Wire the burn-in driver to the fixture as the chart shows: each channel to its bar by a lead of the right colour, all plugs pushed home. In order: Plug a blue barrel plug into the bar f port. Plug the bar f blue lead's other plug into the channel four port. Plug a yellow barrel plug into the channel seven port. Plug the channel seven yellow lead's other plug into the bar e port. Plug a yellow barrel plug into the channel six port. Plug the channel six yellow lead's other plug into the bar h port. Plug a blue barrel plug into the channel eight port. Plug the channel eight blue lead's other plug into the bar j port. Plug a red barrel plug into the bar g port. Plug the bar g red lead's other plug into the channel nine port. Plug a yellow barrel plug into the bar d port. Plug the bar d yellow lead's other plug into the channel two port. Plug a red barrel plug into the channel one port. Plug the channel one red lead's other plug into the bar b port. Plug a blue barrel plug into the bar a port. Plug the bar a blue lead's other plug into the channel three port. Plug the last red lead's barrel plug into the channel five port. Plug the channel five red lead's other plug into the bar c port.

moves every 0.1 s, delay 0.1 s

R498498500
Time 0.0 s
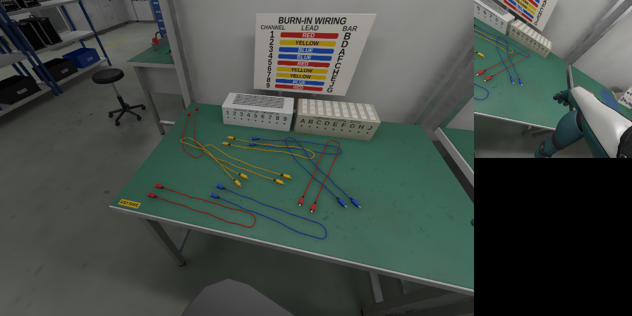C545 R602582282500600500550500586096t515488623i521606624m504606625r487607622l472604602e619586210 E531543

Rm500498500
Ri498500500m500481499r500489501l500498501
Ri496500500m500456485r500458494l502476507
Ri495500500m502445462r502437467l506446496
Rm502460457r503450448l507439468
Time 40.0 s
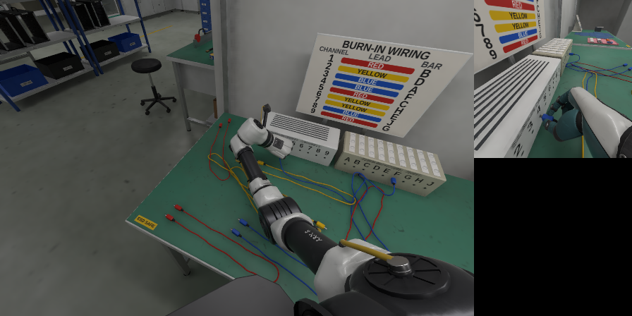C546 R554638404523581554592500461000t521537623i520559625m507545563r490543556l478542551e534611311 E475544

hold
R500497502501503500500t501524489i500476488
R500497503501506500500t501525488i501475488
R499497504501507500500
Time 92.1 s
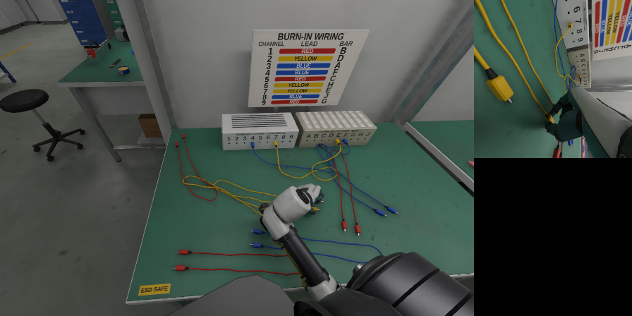C546 R572647340559580489519500598001t515535624i516559625m507544569r491540561l479540555e572628252 E475544

Rm500500497
Rm500500497r500501498l500501498
R499498500t501509497i501491497m500500497r500501498
R499493500503502499500t502514495i502486495m500501498
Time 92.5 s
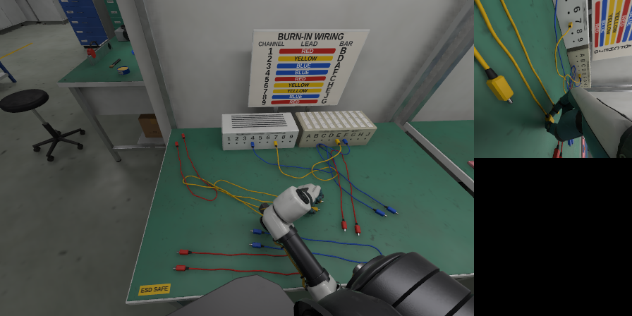C546 R572647340559580489519500598001t515536624i516559625m507544565r490541559l479540553e572628252 E475544

R499485500505503499500t502515495m500501498r500501498l500501499
R498475500509505499500t502515495i503485495l500501499
R497466502510504500500t502516494i503484494r500501499l500501499
R492460511508497500500r500501499
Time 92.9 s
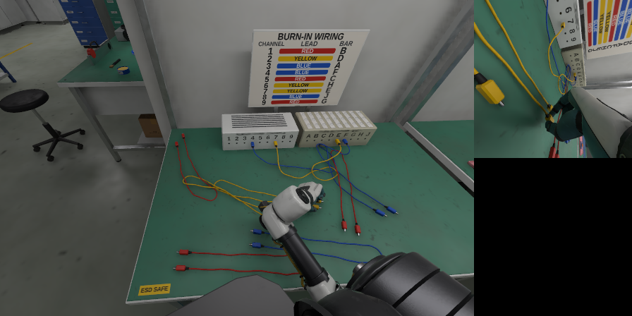C546 R572641340559580493523492597001t515536624i516559625m507545563r490542557l478541552e570629253 E475544

R486459522504488501500t502517494i502483494
R482467532498479500500r500501499
R480478536493474499500i503482493
R479487537491470497500t503520492i504480491
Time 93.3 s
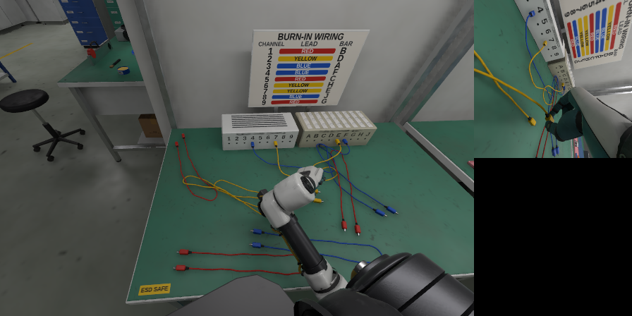C546 R567628350558581506505489599000t515536624i516559625m507545563r490543556l478542551e571628265 E475544

R479492535491469496500t503522491i504478490
R479494533491468495500t503524490i503477490
R479495532491468495500
R479497532492467495500t504524490i504478490
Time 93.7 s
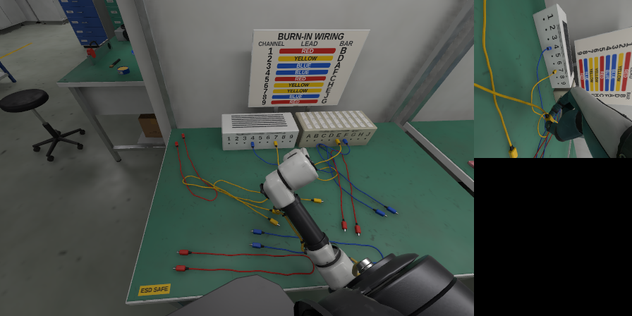C546 R559625364558579520464503593000t515536624i516558625m507545563r490543556l478542551e575624276 E475544

R480499531492467495500
R480500530493466495500
R481500530494465496500
R482501530495465497500
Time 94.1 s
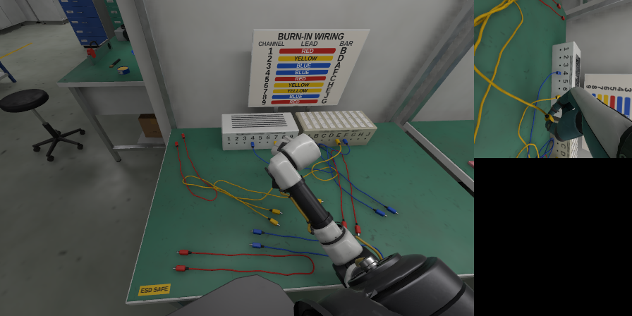C546 R551624377551578537428516567000t515537624i519558625m507545563r490543556l478542551e579618287 E475544

R484502530496465499500
R486504530497465501500
R488506531498465503500
R491511532500468507500t506523490
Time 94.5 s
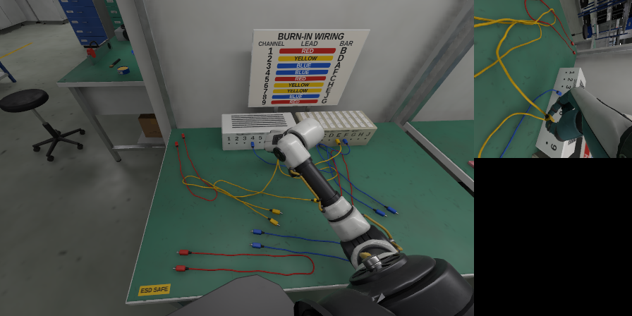C546 R544626389532579552406521526000t515537624i519558625m507545563r490543556l478542551e584610296 E475544

R493516532502472511500
R496520529502481513500
R498520523502489512500
R499517515501496509500
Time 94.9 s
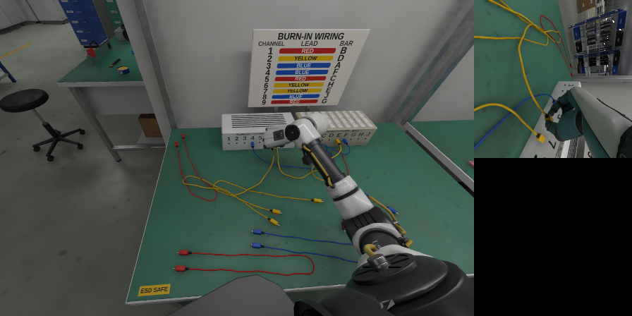C546 R540633402502580559400507494000t516537624i519558625m507545563r490543556l478542551e583606303 E475544

R500513508501499506500
R500506503
hold
hold
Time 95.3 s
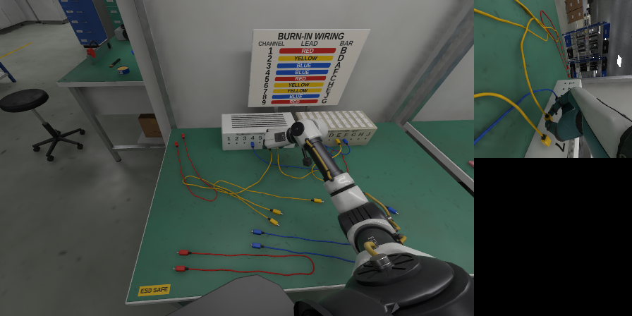C546 R540638406495580560400500492000t516537624i519558625m507545563r490543556l478542551e581606304 E475544

Rt506523490i501477489
hold
hold
hold
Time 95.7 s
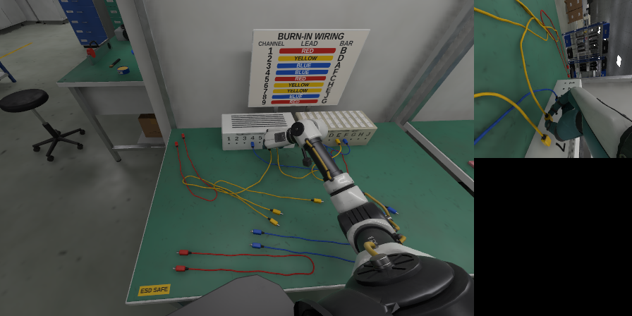C546 R540638406495580560400500492000t517537624i519558625m507545563r490543556l478542551e581606304 E475544

hold
R500498498
hold
hold
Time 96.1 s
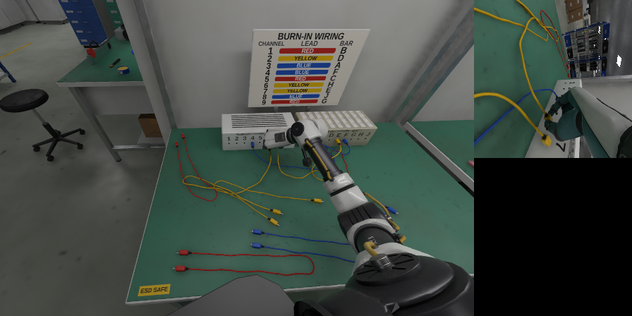C546 R540638405495580560400500492000t518537624i519558625m507545563r490543556l478542551e582606304 E475544

hold
R499497501500501500500
R499496503
R499497504500501501500
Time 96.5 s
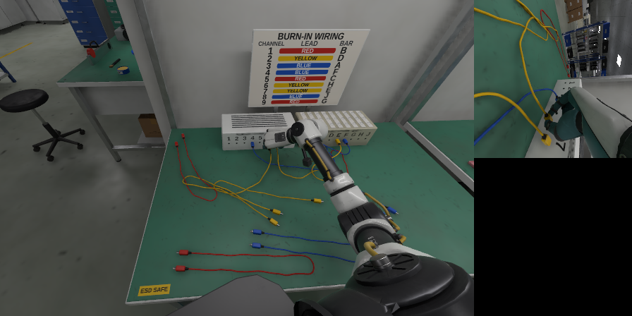C546 R540637406496580560400500493000t518537624i519558625m507545563r490543556l478542551e581606304 E475544

R499498504
R499498503
R499497503
R500498502t505523490
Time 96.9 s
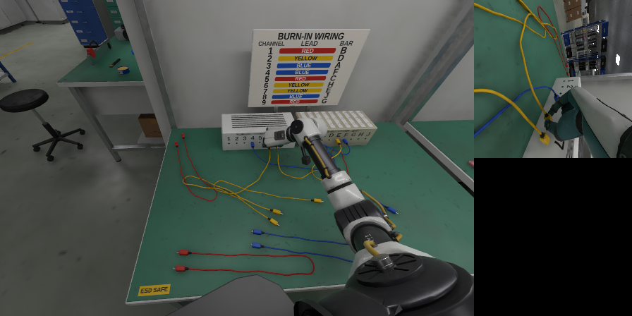C546 R540637408495580560400499493000t518537624i519558625m507545563r490543556l478542551e579606306 E475544

R500498502
R499498502
R499498502
hold
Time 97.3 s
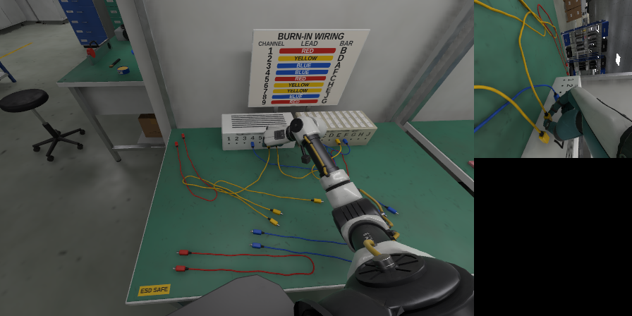C546 R540637409495580560400499493000t521537624i519559625m507545563r490543556l478542551e578606307 E475544

hold
R500498498
R500498496
R500498493
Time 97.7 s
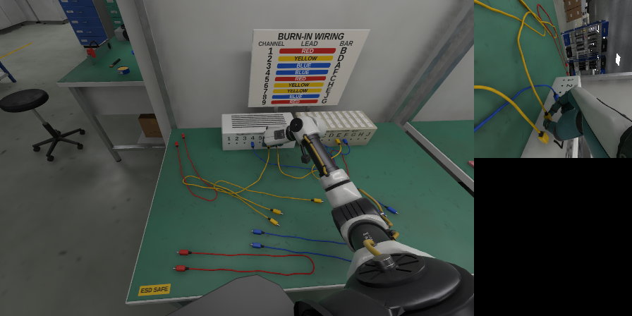C546 R540637409495580560400499493000t521537624i519558625m507545563r490543556l478542551e579606306 E475544

R500498491
R500498491
R500498493
hold
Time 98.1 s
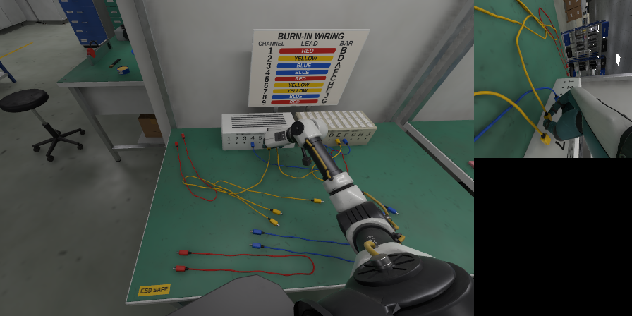C546 R540637406495580560400499493000t521537624i519558625m507545563r490543556l478542551e581606304 E475544

Rt501523490
hold
hold
R500498498
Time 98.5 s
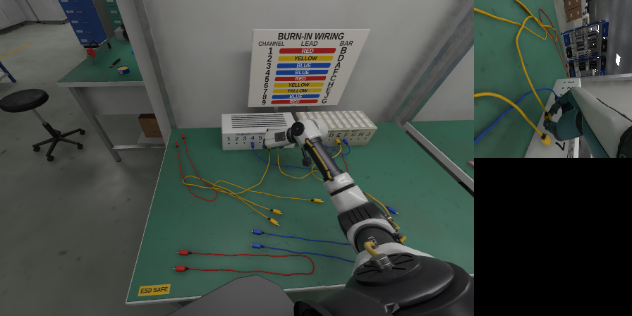C546 R540637406495580560400499493000t520537624i519559625m507545563r490543556l478542551e582606304 E475544

hold
hold
hold
hold
R500497501500495499500
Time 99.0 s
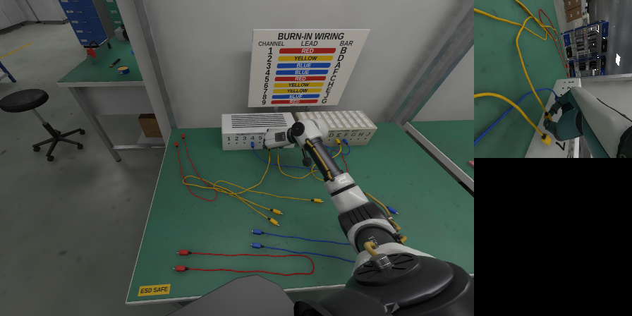C546 R540637406495580560400499493000t520537624i519559625m507545563r490543556l478542551e582606304 E475544

R500496503500490499500
R499496504500490499500
R499498503t500523490
R499498503
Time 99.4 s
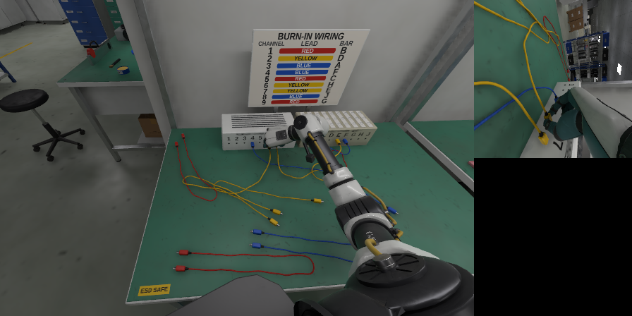C546 R540637407490580559402501483000t520537624i519559625m507545563r490543556l478542551e579604308 E475544

R499498502
R499497502
R500498502
R500499502
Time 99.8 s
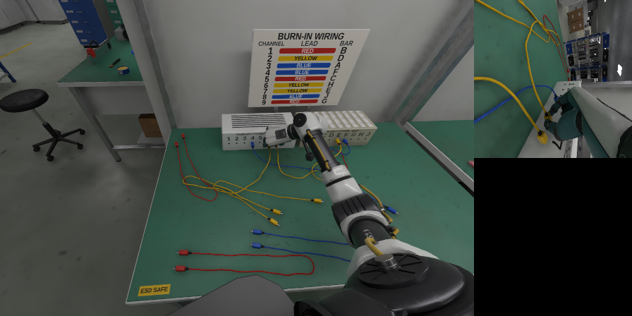C546 R540637409490580559402501483000t519537624i519559625m507545563r490543556l478542551e578604309 E475544

R500499502
hold
hold
hold
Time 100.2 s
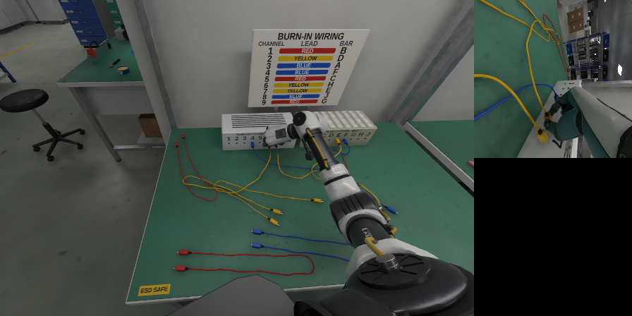C546 R540637410490580559402501483000t519537624i519559625m507545563r490543556l478542551e577604310 E475544

R500498502500497500500t502526488i502472486
R500498503500494500500t503531484i503468482
R500498505500494500500t503532484i504467482
R500498505501495500500
R500498505501496500500
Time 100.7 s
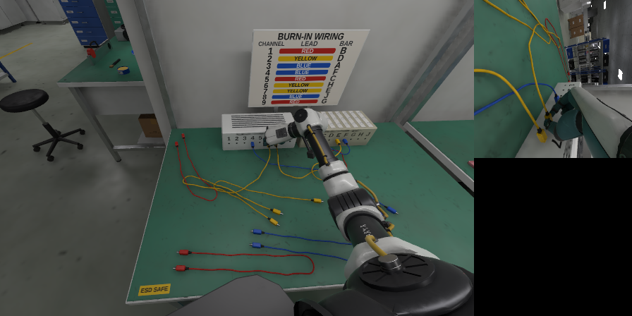C546 R540637411486581558403500476000t520538623i516559625m507545563r490543556l478542551e575602313 E475544

R500498506
R500499506t500531484
R500499507501500500500
Rt497530485
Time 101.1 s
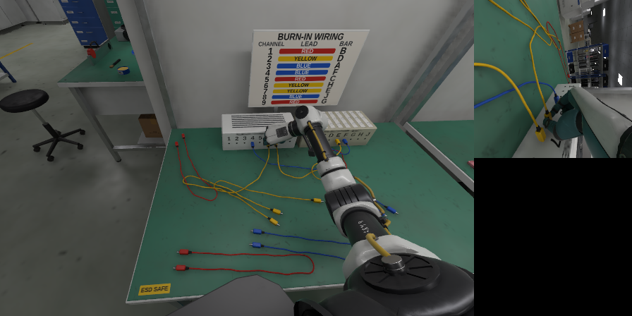C546 R540637412484580557404500473000t522539623i516559625m507545563r490543556l478542551e574601315 E475544

hold
R500499502501504499500
R500498499501507499500
R500498497500509500500t496530485i507467482
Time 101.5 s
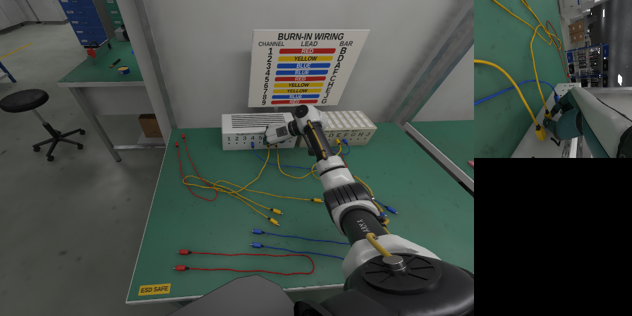C546 R540637412485580558403500475000t522538623i516559625m507545563r490543556l478542551e574602313 E475544

R500498497500507500500
R500498497501505500500
hold
hold
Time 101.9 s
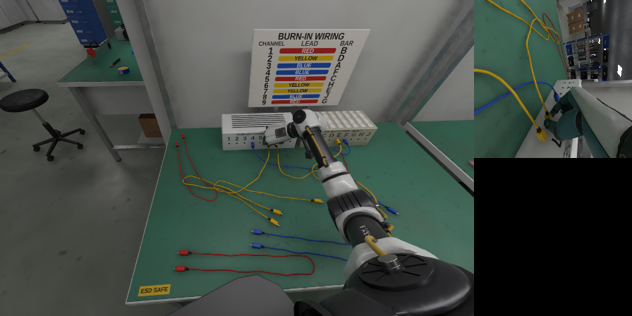C546 R540637411490580559401500483000t519538624i516559625m507545563r490543556l478542551e576603310 E475544

R500497499500500500500
Rt498531484i507466481
hold
Rt498516494i503482493
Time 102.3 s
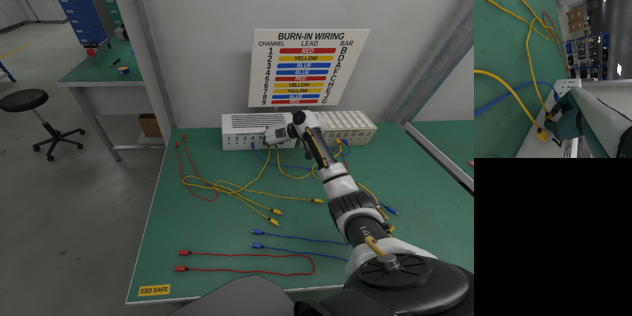C546 R540637411490580559401500483000t518538624i516559625m507545563r490543556l478542551e576603310 E475544

Rt501500500i500499500
Rt501498500i500502500
R499498499t501496500i500504500
Rt500496500
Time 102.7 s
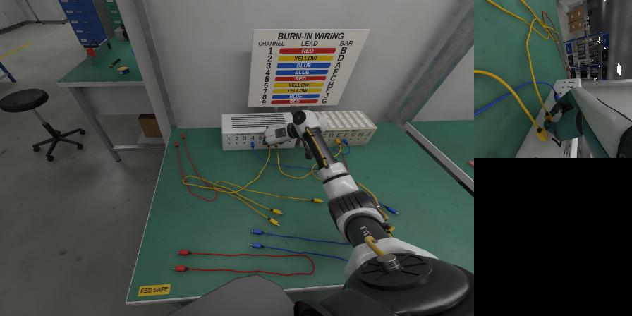C546 R540637411490580559401500483003t519536624i516562626m507545563r490543556l478542551e576603310 E475544

hold
Rt499497500m500500502r500499502l500499501
Rt498497500m500501503l500500502
Rt498497500m500500502l500500502
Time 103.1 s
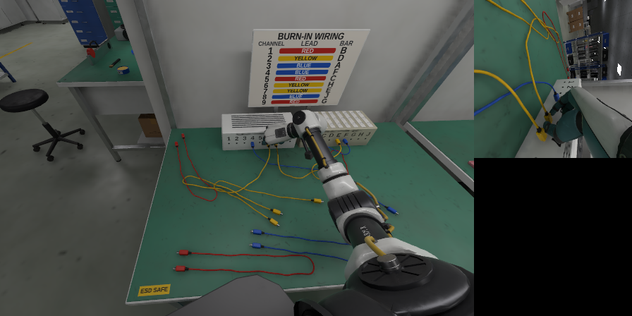C546 R540637411490580559401500483007t518532624i516564626m507545564r490542557l478541552e576603310 E475544

R500498498t498497500m500500502r500500502l500500502
hold
R500498498m500499501r500499502
Rt500498501m500499501l501499500
Rl501499500
Rt501498501
hold
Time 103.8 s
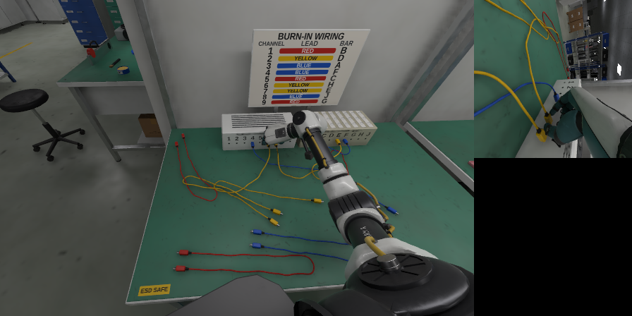C546 R540637411490580559401500483009t516530624i516564626m507544567r490541560l478540554e576603310 E475544

hold
R500493495500498499500t500495501i499502500m499499503r500500502l500500502
R501487491500496497500t500494501m499498504r500500504
R502479484499495493500t499494500r500500504
R503475478497497489500t499498500i500501500m500500502r500499503l500500502
R505475470494503485500t499501500m500500502r500500502
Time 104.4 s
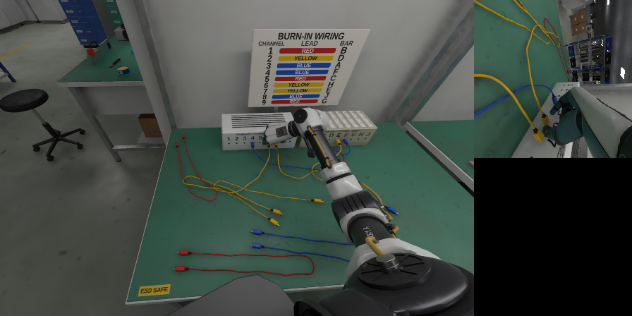C546 R541632407492581558403506478014t516525625i515566626m506542571r490541564l478540556e580602309 E475544

R508479465492511482500l500500502
R512486463492519482500t500502500m500500502r500500501
R514491464493525483500m500501502
R516495466495529486500l501499502
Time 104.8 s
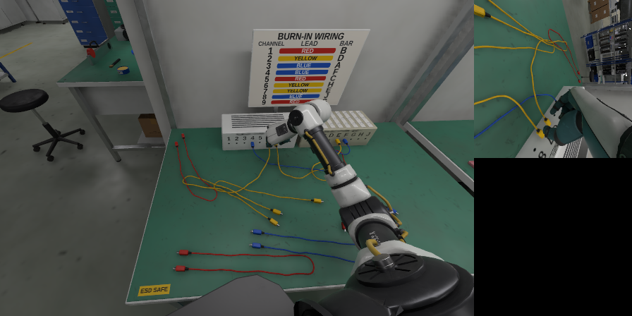C546 R546626394520585549404527493013t515526625i515567626m506542573r490540566l478540558e583605304 E475544

R516497468498531489500m500501501
R516499470500532492500l500499501
R516500470502533494500
R517500471504534495500
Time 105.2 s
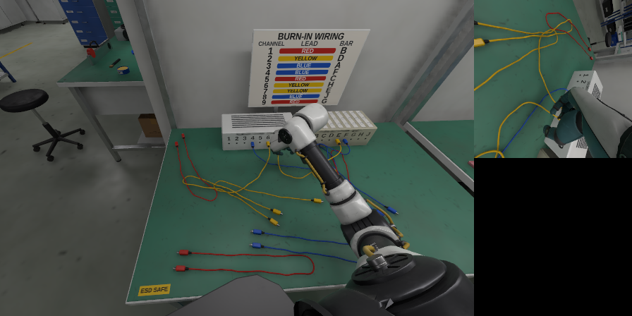C546 R554625381549581532414540531013t515527625i515567626m506543574r490540566l479539560e583610297 E475544

R517501472505534496500
R517502472507534497500l501500500
R517502473508534498500
R517502473510533499500
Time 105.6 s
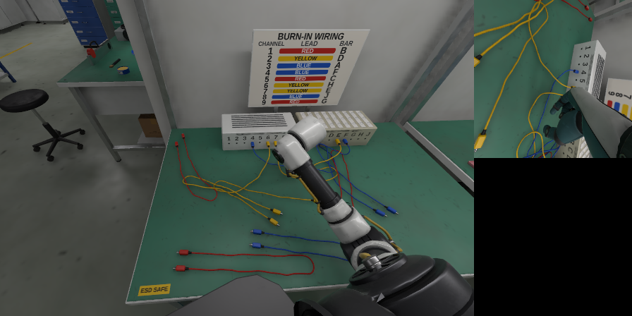C546 R562626369563577512439539569013t515527625i515567626m506543574r490540566l479539560e582616289 E475544

R517503474511533500500
R517504474513533500500
R517504474514532499500
R516505473515530499500
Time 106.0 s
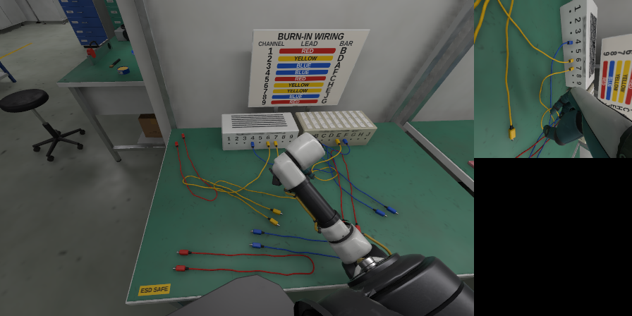C546 R569627359564577496476525594013t515527625i515567626m506543574r490540566l479539560e582620279 E475544

R515507474515527500500
R513510478515522500500
R509512484513516500500
R504512491508508500500
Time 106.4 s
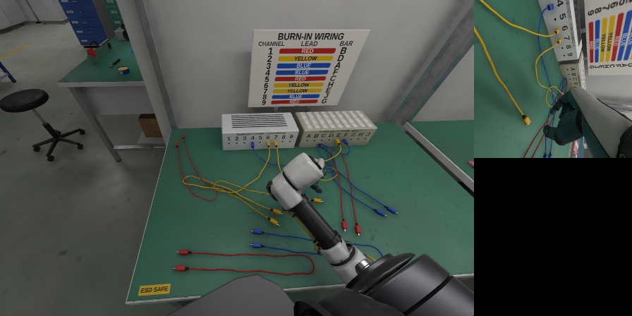C546 R575631349561579490510505599013t515527625i515567626m506543574r490540566l479539560e582623268 E475544

R501511496
R500507499
R499503500
hold
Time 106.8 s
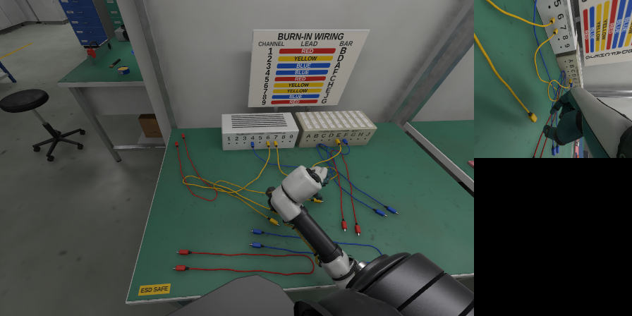C546 R576635348560580492514500599013t515527625i515567626m506543574r490540566l479539560e582623265 E475544

R498499500500500501500
hold
hold
hold
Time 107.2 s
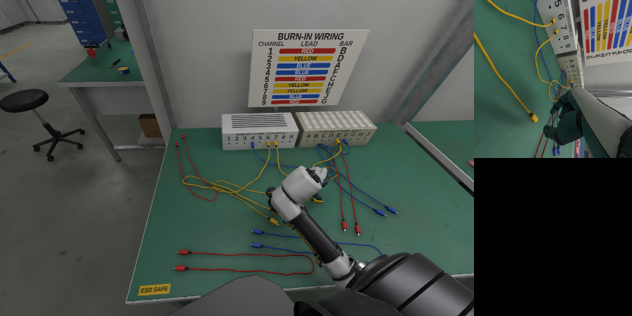C546 R576635348559580491514500599013t515527625i515567626m506543574r490540566l479539560e582623265 E475544

hold
hold
R499498501
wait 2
R498499500
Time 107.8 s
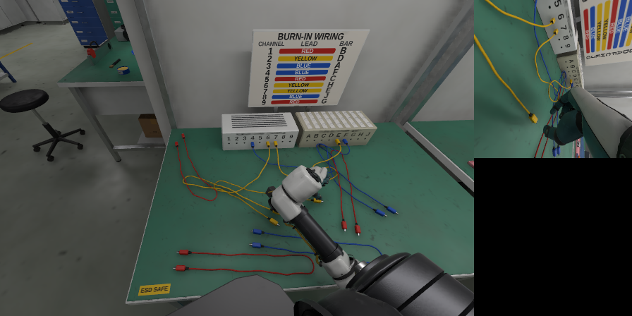C546 R576635348559580491514500599013t515527625i515567626m506543574r490540566l479539560e582623265 E475544

hold
hold
R501505500t500499500i500501500
R503512499
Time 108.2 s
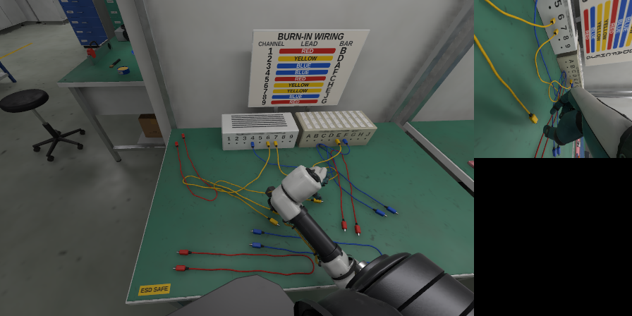C546 R576636348559580492514500599013t515527625i515567626m506543574r490540566l479539560e582623265 E475544

R504519499500499499500
R503520499
R502519499
R501516499
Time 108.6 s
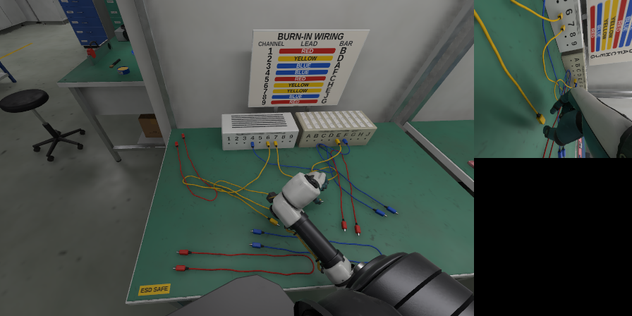C546 R577644348560580492513500599015t515526625i515568626m506543574r490540566l479539560e583623261 E475544

R500511499
R499507500
R498503500
hold
